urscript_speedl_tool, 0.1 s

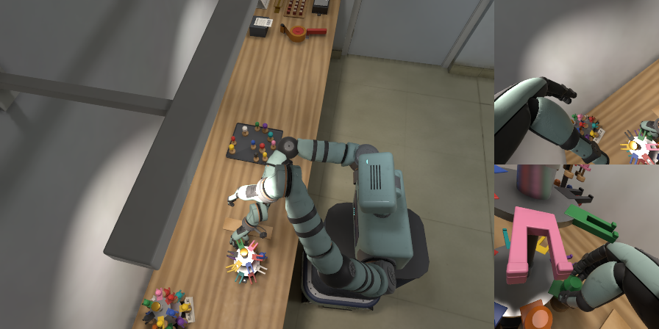R -106 1386 387, 7 94 -33, -98 0 -20, 20, tips 13 21 104, 18 53 106, 3 55 105. L -41 858 364, 0 100 0, 99 0 -11, 81, tips 13 10 103, 18 -89 104, 3 -90 105. Base. Camera 1498, -5 87 49, 100 6 0

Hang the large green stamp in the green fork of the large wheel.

speedl(in_tool([-0.007, -0.042, -0.007, -0.22, -0.03, 0.63]), a=5) # right
rq_move(239) # right
set_thumb([0.000, 0.000, 0.000]) # right
set_index([0.000, 0.000, 0.000]) # right
set_middle([0.000, 0.000, 0.000]) # right
speedl(in_tool([0.000, 0.000, 0.000, 0.00, 0.00, 0.00]), a=5) # left
rq_move(0) # left
set_thumb([0.000, 0.000, 0.000]) # left
set_index([0.000, 0.000, 0.000]) # left
set_middle([0.000, 0.000, 0.000]) # left
set_base([0.000, 0.000, 0.00])
